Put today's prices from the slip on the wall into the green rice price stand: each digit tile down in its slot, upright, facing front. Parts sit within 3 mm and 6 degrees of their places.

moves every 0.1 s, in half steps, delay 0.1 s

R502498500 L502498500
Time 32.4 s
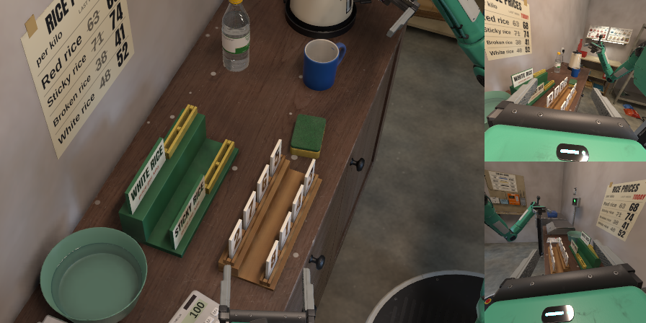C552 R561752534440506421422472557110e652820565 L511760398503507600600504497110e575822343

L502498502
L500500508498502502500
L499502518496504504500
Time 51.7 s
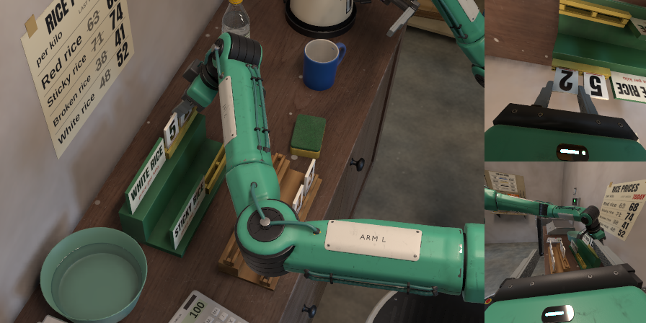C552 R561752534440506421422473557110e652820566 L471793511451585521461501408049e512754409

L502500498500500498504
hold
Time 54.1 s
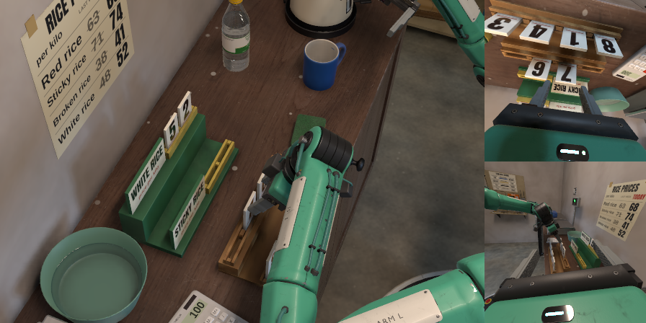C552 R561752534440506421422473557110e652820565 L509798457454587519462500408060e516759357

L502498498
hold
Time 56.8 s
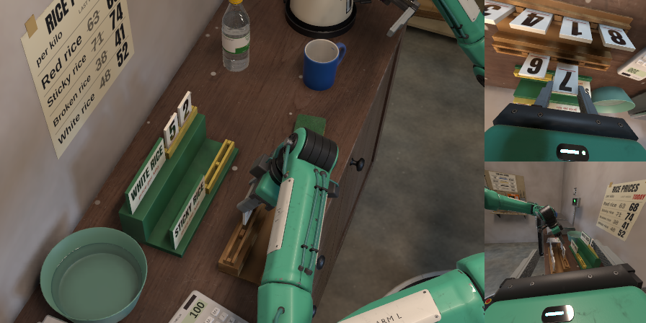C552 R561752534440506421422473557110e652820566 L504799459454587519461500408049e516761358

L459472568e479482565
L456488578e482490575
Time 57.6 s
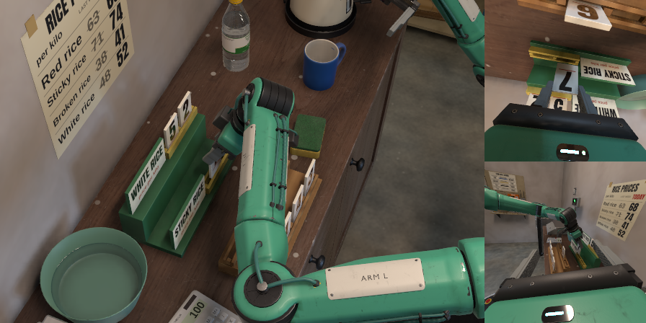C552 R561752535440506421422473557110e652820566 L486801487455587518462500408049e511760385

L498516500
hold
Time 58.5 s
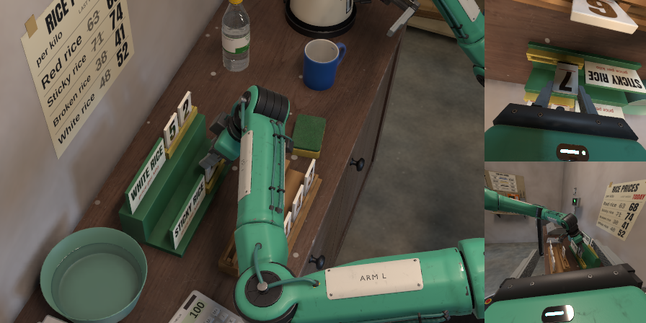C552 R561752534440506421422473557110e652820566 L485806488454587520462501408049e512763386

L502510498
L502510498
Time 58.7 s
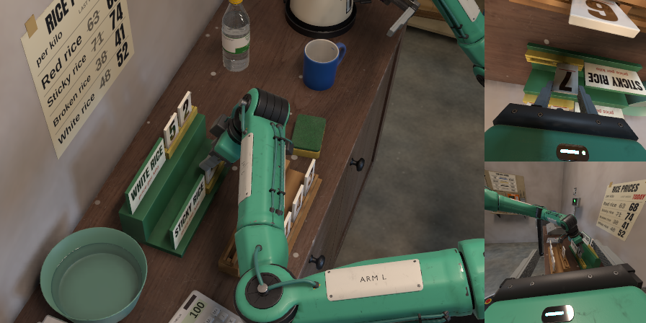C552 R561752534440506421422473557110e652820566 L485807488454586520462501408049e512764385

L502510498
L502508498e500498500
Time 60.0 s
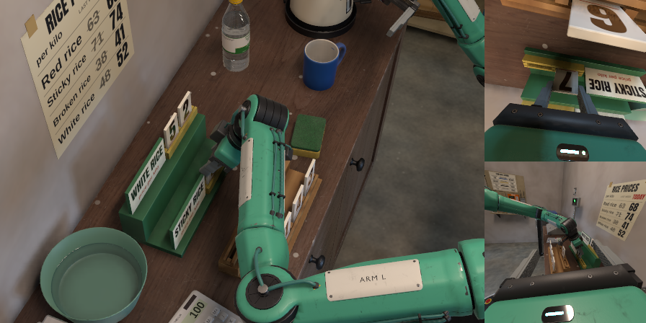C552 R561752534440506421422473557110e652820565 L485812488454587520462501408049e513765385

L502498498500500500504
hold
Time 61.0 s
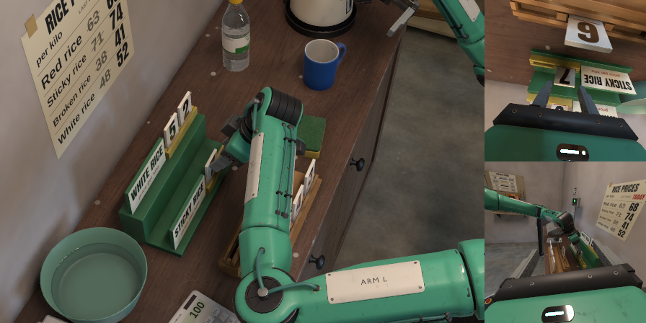C552 R561752534440506421422473557110e652820565 L492803485454587520461500408060e512763383

L584468458e499486476
L590472457e499490480
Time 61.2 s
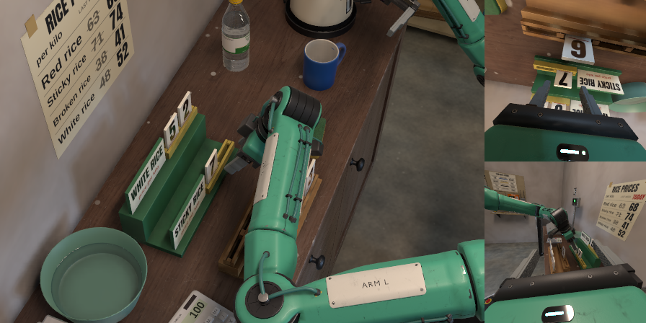C552 R561752534440506421422473557110e652820565 L500799481454587520461501408060e512761381

L594482455
L594488455
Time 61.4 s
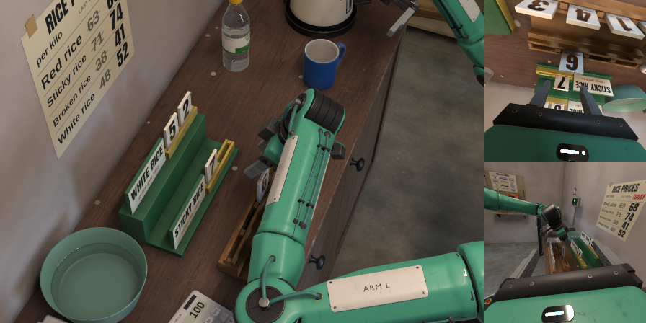C552 R561752534440506421422473557110e652820565 L510796477454587520461501408060e512760378

L594500455498500498500
L586516458
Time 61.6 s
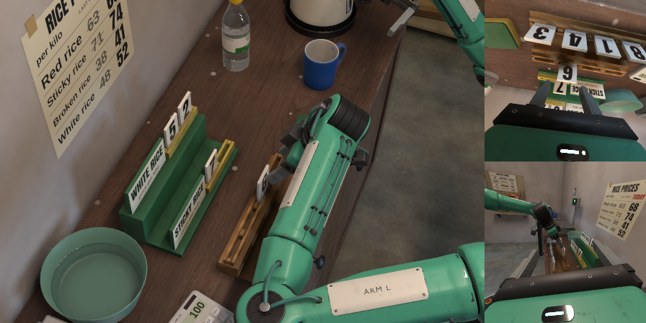C552 R561752534440506421422473557110e652820566 L520795472454587520461500408060e512761377

L566534467e506524492
L545544476500500498500e507524490
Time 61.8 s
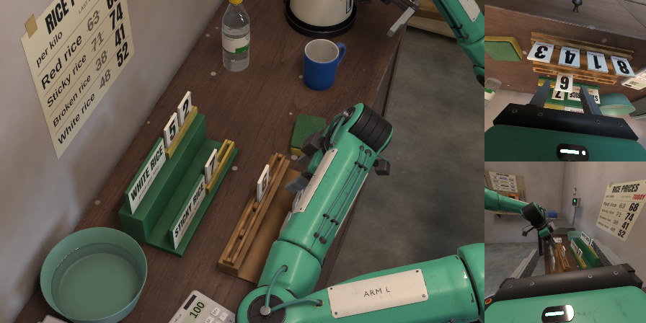C552 R561752534440506421422473557110e652820566 L529797468455587519461500408060e513763376

L521538487
L508528494
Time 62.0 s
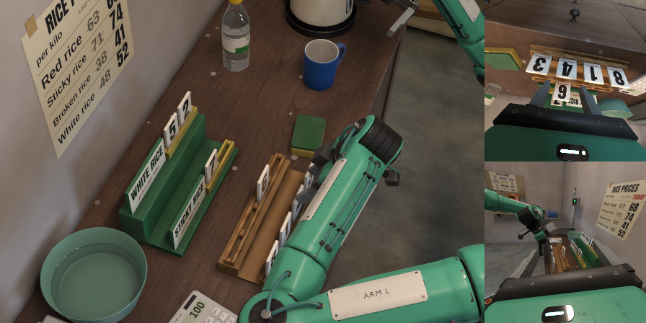C552 R561752534440506421422473557110e652820565 L533802466455587519461500408060e514766375

hold
hold
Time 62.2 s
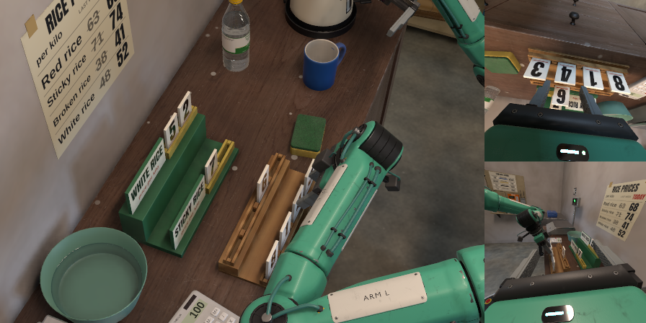C552 R561752534440506421422473557110e652820565 L533805465455587519461500408060e514768375

hold
hold
L494510502
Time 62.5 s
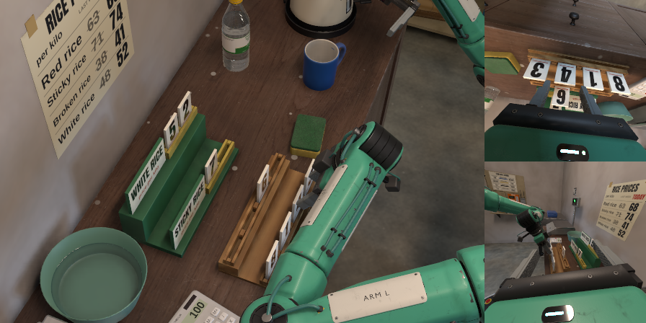C552 R561752534440506421422473557110e652820565 L533805465455587519461500408060e514768374

L486520505500500498500
L484526505
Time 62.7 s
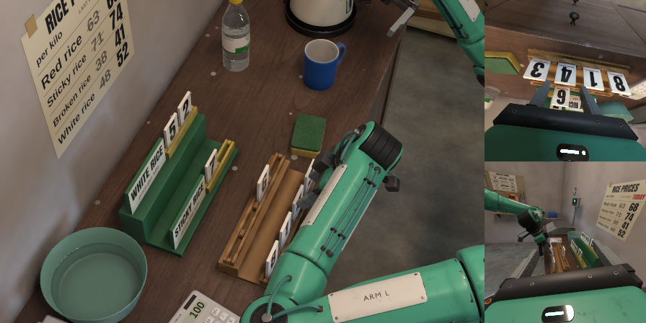C552 R561752534440506421422473557110e652820565 L532806466455587519461500408060e514768374

L486528505498500498500
L488526505
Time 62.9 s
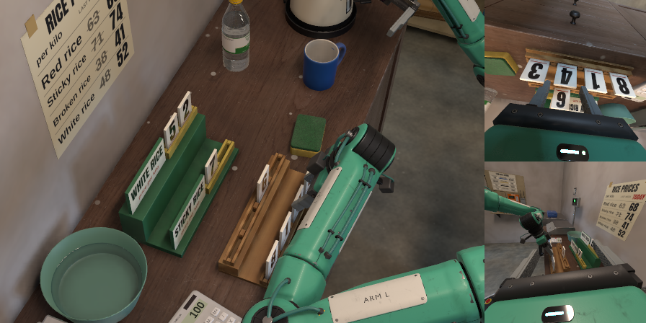C552 R561752534440506421422473557110e652820565 L530809466456588519461500408060e515769374

L490520503
L494510500
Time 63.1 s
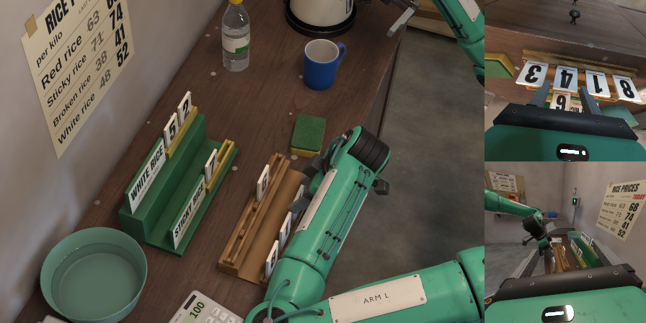C552 R561752534440506421422473557110e652820565 L529812467457588518461499408060e515771374

hold
hold
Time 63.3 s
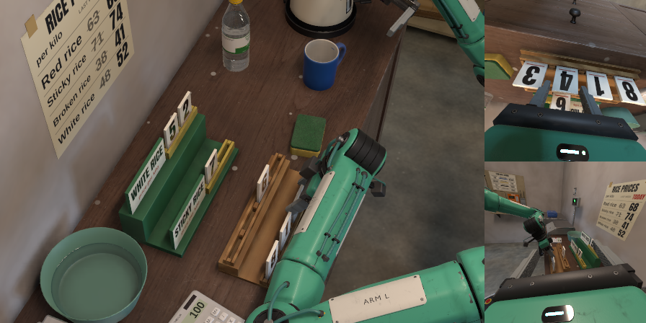C552 R561752534440506421422473557110e652820565 L528813467457588518461499408060e516771373

L502498498500500500478
hold
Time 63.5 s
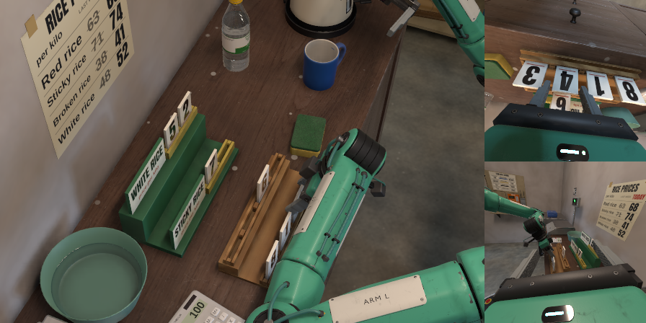C552 R561752534440506421422473557110e652820565 L528813467457588518461500408060e516771373

hold
hold
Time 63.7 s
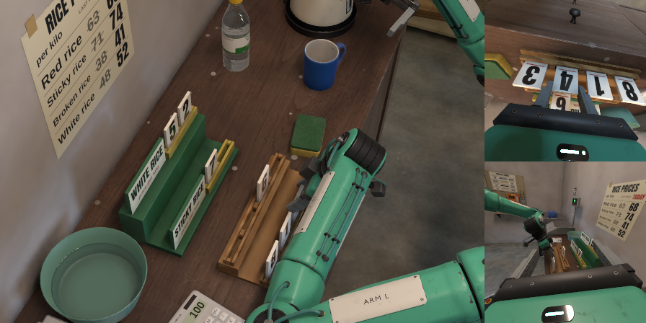C552 R561752534440506421422473557110e652820565 L528813467457588518461499408049e516771373

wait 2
L502496498
L502484498
L502468500
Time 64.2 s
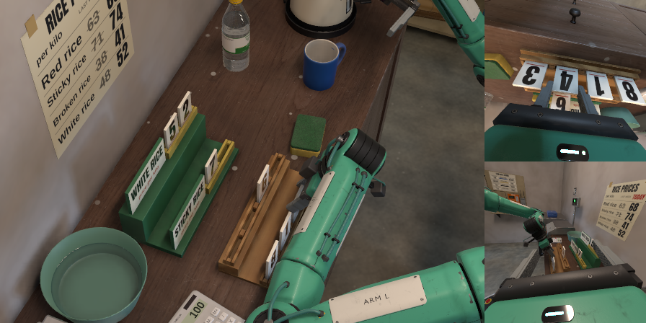C552 R561752534440506421422473557110e652820565 L528813467457588518461499408049e516771373

L498456502e490474507
L492446504e488466509
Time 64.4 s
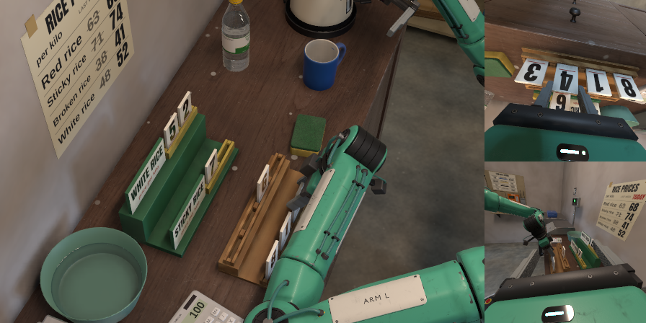C552 R561752534440506421422473557110e652820565 L528810467457588518461500408049e515770374

L483430513e487460515
L471416524e485454525
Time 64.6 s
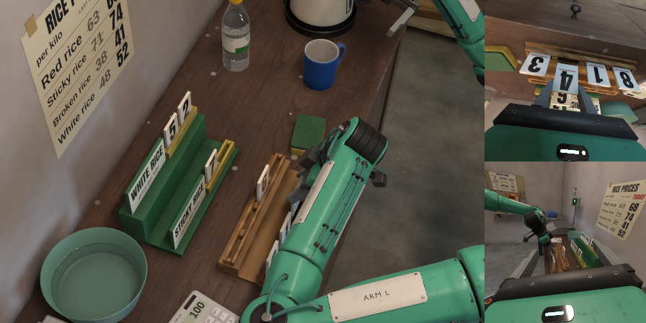C552 R561752534440506421422473557110e652820565 L527805468457588518461499408049e514766375

L464412536e486450537
L458420548e488456545
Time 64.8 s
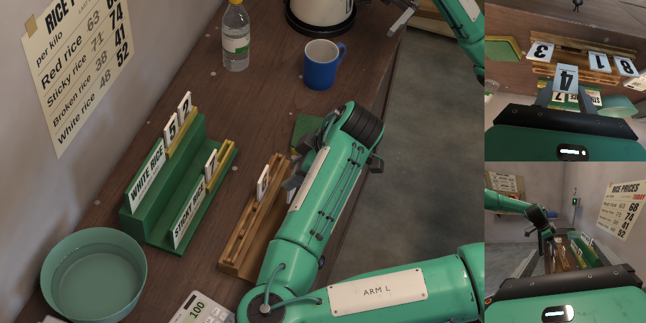C552 R561752534440506421422473557110e652820565 L524796471457588518461500408049e512761377

L451442559502498502500e490464545
L443470563
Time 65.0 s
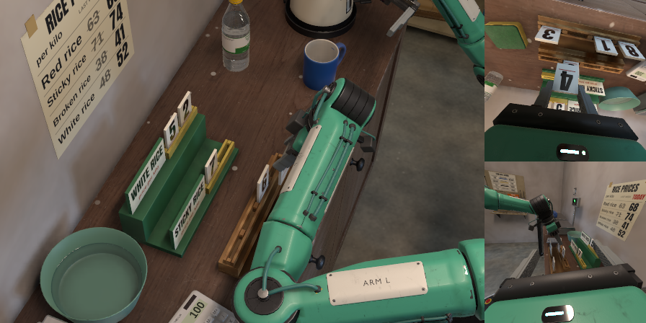C552 R561752534440506421422473557110e652819565 L519787476457589518461499408049e511756382

L437502567
L431528566
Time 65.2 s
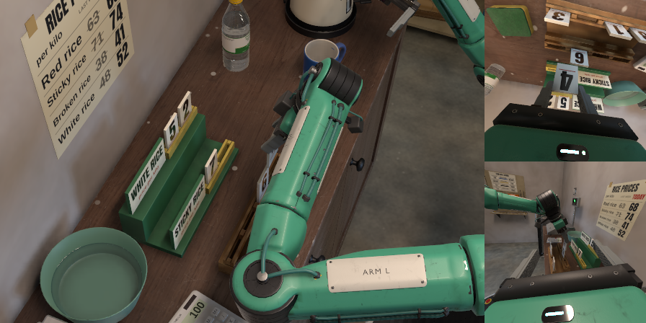C552 R561752534439506421422473557110e652820565 L513784483457588518462500408049e510753388

L431548562
L433558554
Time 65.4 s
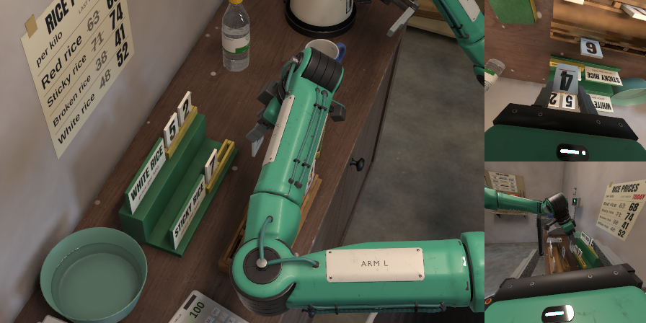C552 R561752534440506421422473557110e652820565 L506787491457588518462500407049e510754393

L440562543e508526532
L450562533e507522524
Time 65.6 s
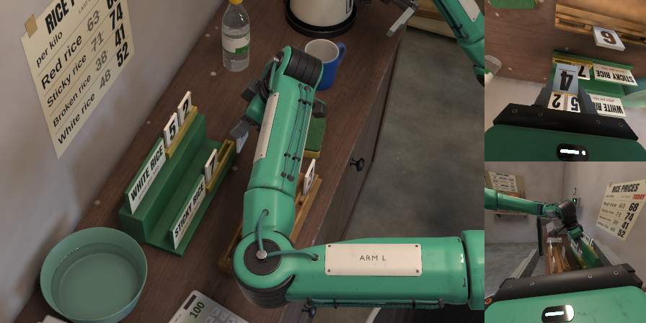C552 R561752534440506421422473557110e652820565 L498793497457588518462500407049e511757397

L467552520
L484538509
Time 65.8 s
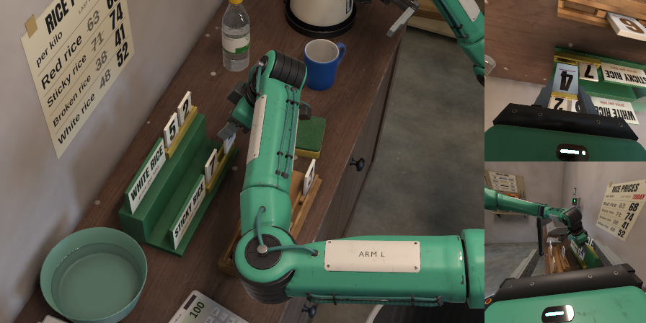C552 R561752534440506421422473557110e652819565 L493799501457588518462500407049e512759400

L496520500
hold
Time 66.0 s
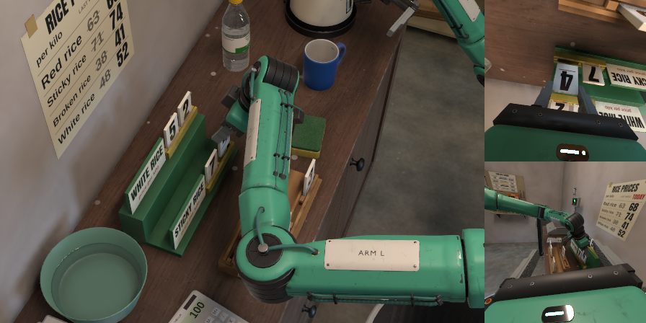C552 R561752534440506421422473557110e652819565 L491804503457588518462501407049e513761401

hold
hold
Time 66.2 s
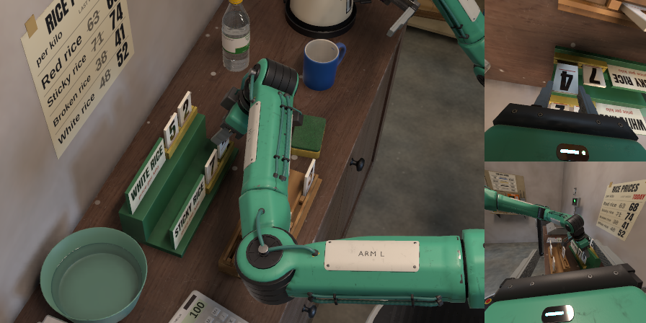C552 R561752534440506421422473557110e652819565 L490805503456588519462501407049e513762401

L502500498500502500500
L504504498
L504508498
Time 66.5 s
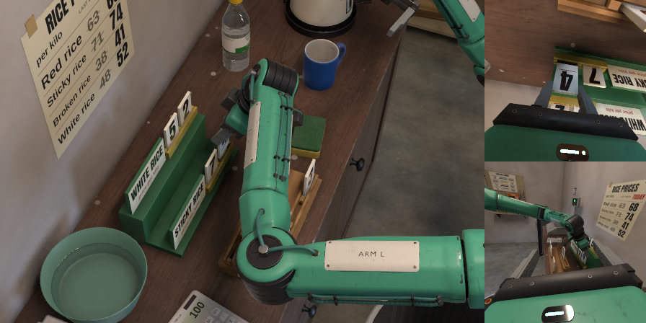C552 R561752534440506421422473557110e652819565 L490805503456588519461501408049e513762400

L502508498500500502500
L502508498
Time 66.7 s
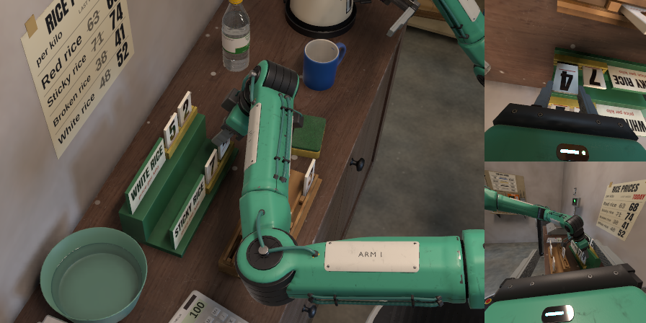C552 R561752534440506421422473557110e652819565 L491806503457588519461501408049e513762400

L502510498
L502510498
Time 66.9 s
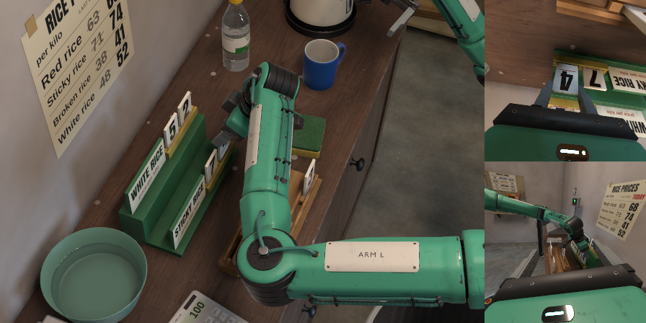C552 R561752534440506421422473557110e652819565 L491807503456588519461500408049e513763400

L502510498
L502510498
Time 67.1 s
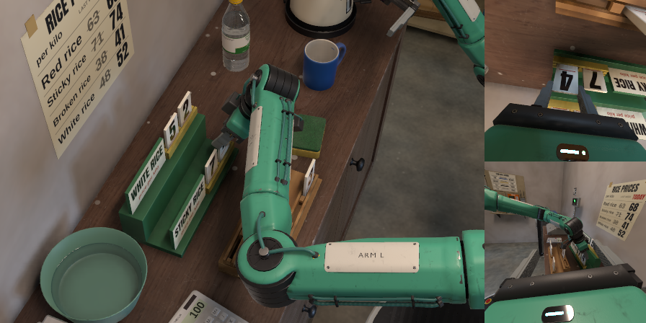C552 R561752534440506421422473557110e652819565 L491808503455588519461500408049e513764400

L504510498
L504510498
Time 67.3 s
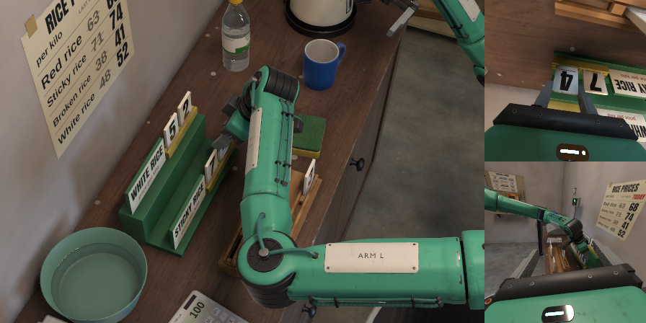C552 R561752534440506421422473557110e652819565 L491810503456588519461500408049e513764400

L504510498
hold
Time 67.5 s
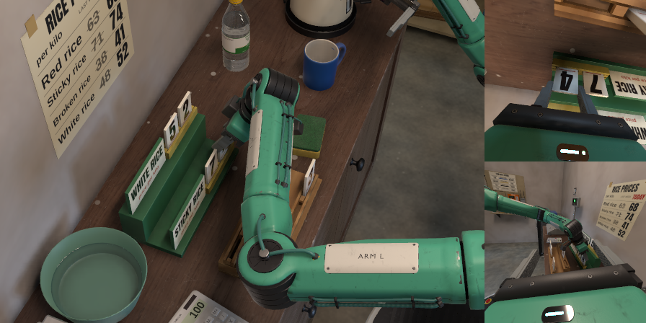C552 R561752534440506421422473557110e652819565 L491811503455587519461500408049e513765400

L504502498
hold
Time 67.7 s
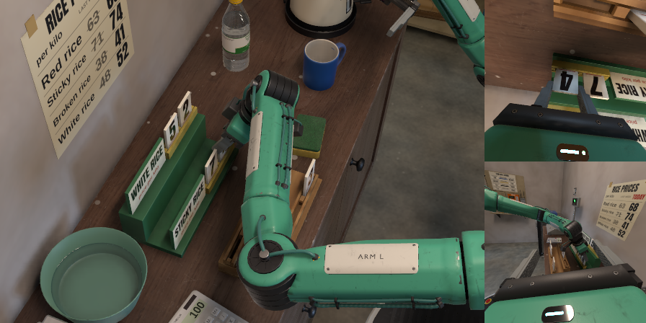C552 R561752534440506421422473557110e652819565 L491812503455587519461500408049e514766400

hold
L502498498500500500500
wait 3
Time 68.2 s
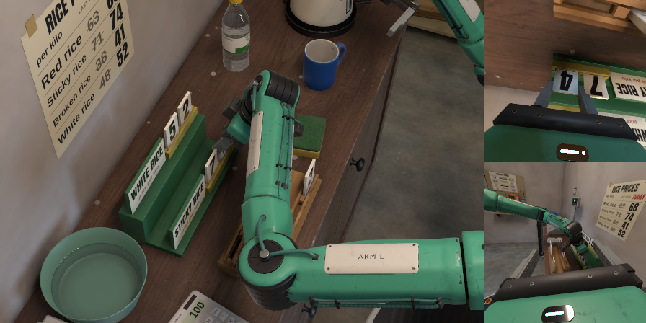C552 R561752534440506421422473557110e652819565 L491812503455587519461500408049e514766400

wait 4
L502498498500500500510
L502498498500500500504
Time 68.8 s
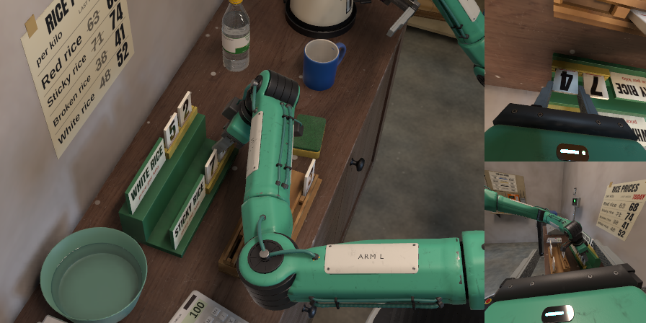C552 R561752534440506421422473557110e652819565 L491812503455587519461500408051e514766400

L502496496
L508484494502500498500
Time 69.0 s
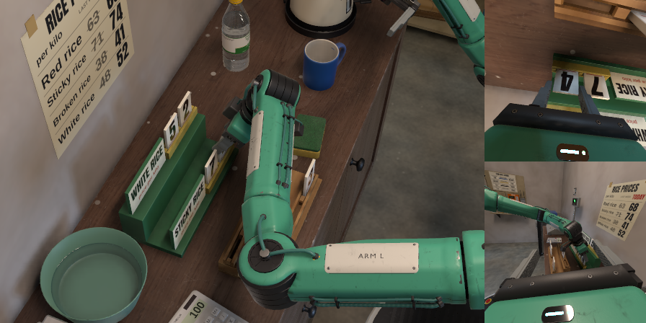C552 R561752535440506421422473557110e652819565 L491812503455587518461500408053e514765401

L516472491
L523460489500500500500
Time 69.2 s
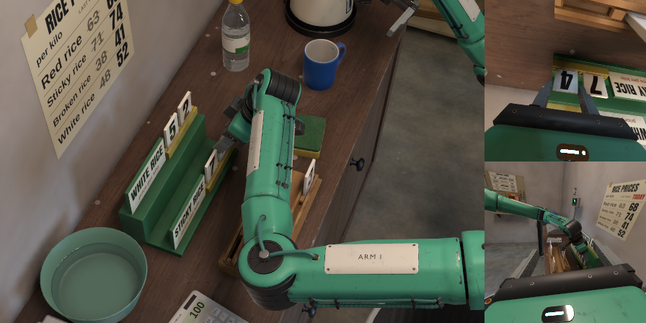C552 R561752534440506421422473557110e652819565 L492810502456588519461500408053e513765400

L531448486500500500540
L541434480500500500540
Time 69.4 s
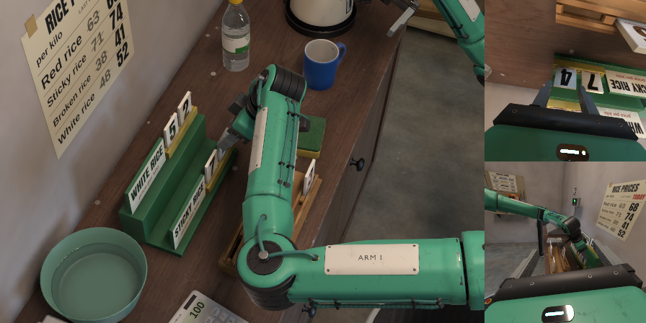C552 R561752534440506421422473557110e652819565 L495805501456588519461500408053e513764399

L551424475500500500540e491466490
L559420473500500500530e492460494
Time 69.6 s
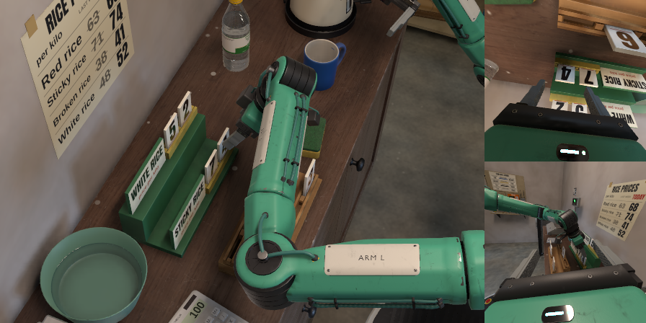C552 R561752535440506421422473557110e652819565 L499798499456588519461500408091e512761398

L561418473e492460496
L557426473
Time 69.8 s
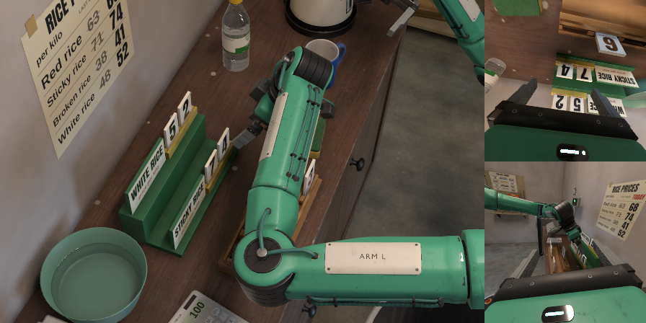C552 R561752534440506421422473557110e652819565 L506789496455587519461500408110e511757397

L549434477
L535452484
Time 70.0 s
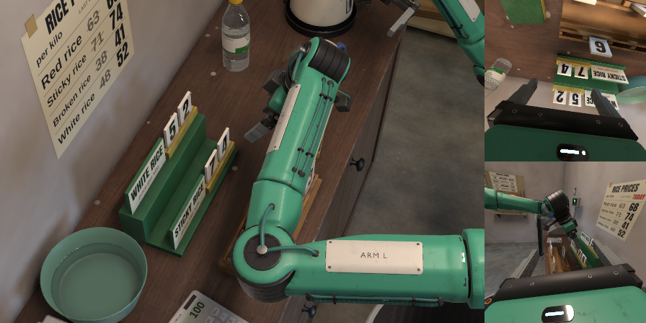C552 R561752534440506421422473557110e652820565 L511781494455587519461500408110e511753397

L523468489e496470498
L512484493e498476500
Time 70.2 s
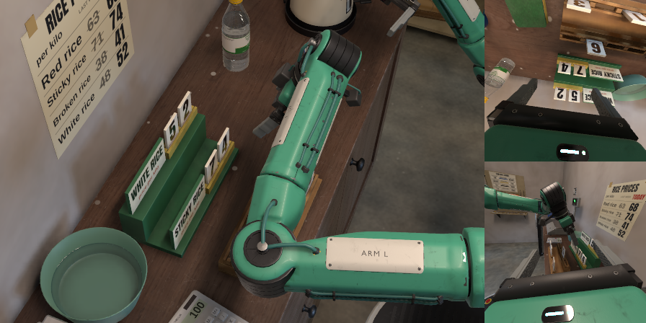C552 R561752534440506421422473557110e652820565 L515777493456588519461500408110e510751397

L504494496e500492502
hold
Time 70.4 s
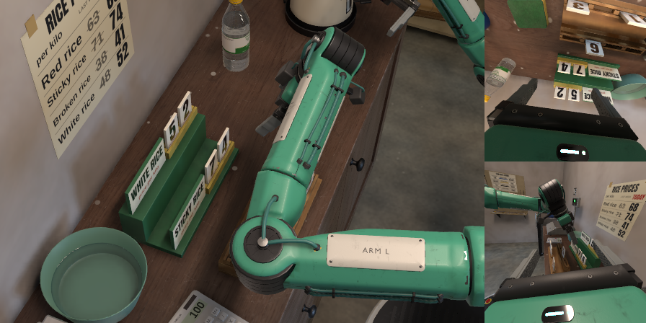C552 R561752534440506421422473557110e652819565 L515776492455588519461500408110e510748397

hold
hold
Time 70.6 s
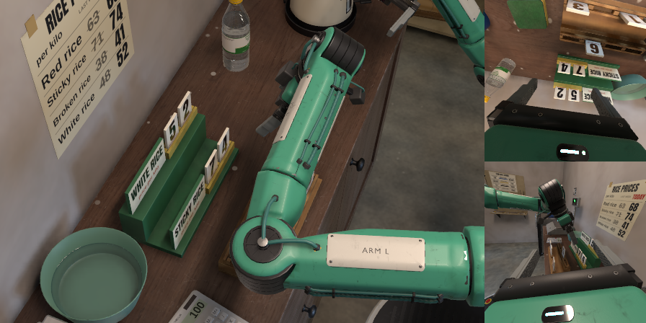C552 R561752534440506421422473557110e652820565 L515776492456588519461500408110e510748397

hold
hold
